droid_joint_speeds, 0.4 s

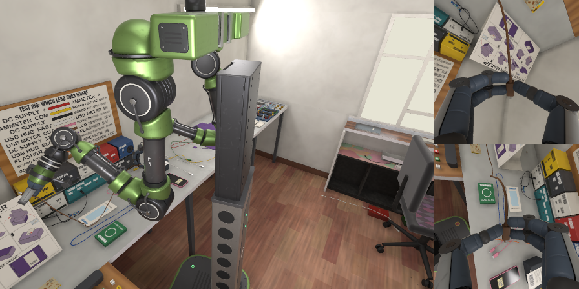R joints -21 -21 134 33 -106 37, 358 -31 1101, 53 37 -77, 84 -36 41, 6, tips 0 -13 127, 12 10 129, -12 10 130. L joints 4 -2 133 -48 -102 -79, 498 349 1212, 61 19 -77, -37 93 -6, 6, tips 0 18 127, 12 -5 129, -12 -5 130. Torso joints 826. Base. Camera -256 724 1757, 25 -83 -50, -96 -29 2

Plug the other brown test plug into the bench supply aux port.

[-0.01, -0.01, 0.01, 0.00, 0.01, 0.00, 1.00, 0.000, 0.000, 0.000, 0.000, 0.000, 0.000, 0.000, 0.000, 0.000, 0.00, -0.01, 0.02, 0.00, 0.00, 0.00, 1.00, 0.000, 0.000, 0.000, 0.000, 0.000, 0.000, 0.000, 0.000, 0.000, 0.000, 0.241, 0.000, -0.061]
